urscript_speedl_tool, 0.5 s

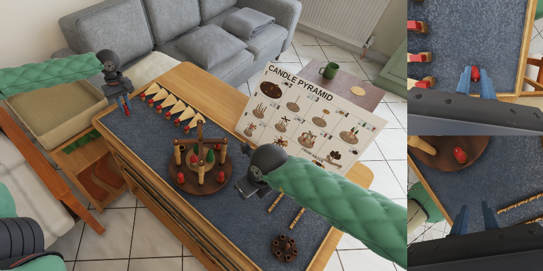R 141 688 322, -8 99 12, 82 0 57, 27. L -315 758 730, 12 98 -17, -82 0 -57, 17. Camera 1566, 1 79 61, 100 -2 0

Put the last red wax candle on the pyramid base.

speedl(in_tool([-0.242, 0.023, -0.009, 0.00, -0.20, -0.01]), a=5) # right
rq_move(192) # right
speedl(in_tool([0.000, 0.002, -0.005, 0.00, 0.00, 0.00]), a=5) # left
rq_move(254) # left
